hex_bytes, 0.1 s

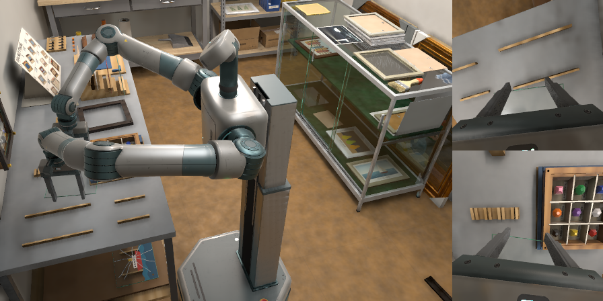R -592 1099 1303, -2 100 2, 99 1 14, 91. L -561 1099 1078, 1 100 -4, -99 0 -14, 90. Base. Camera 1190, 1 63 78, 100 -2 0

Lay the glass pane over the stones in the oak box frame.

8BF8A38028097FF82A4B374477D7FE8087FE82B4C8800800800
